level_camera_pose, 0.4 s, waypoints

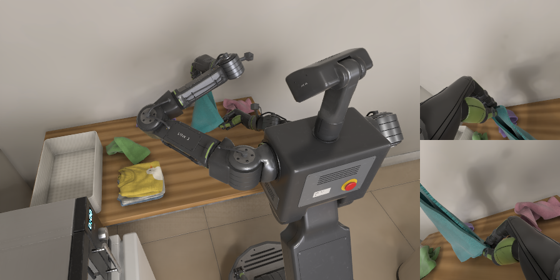R 18 868 968, -90 42 -9, -10 0 100, 0, tips 14 38 125, 21 52 126, 4 51 125, -12 47 121, -27 49 109. L -47 639 977, -26 91 34, 56 42 -71, 0, tips 13 -37 126, 21 -51 126, 4 -51 126, -12 -47 122, -28 -49 109. Base. Camera 1863, -2 71 71, 100 3 0
R505717492410542491490500600000t500500500i500500500m500500500r500500500l500500500 L488660494474591534556542429000t500500500i500500500m500500500r500500500l500500500 B500500500

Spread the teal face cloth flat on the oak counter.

R508714492412547490488498599000t503524490i499486494m500494497 L487660492477591534554540426000t504472489i499512495m501507496r500499500
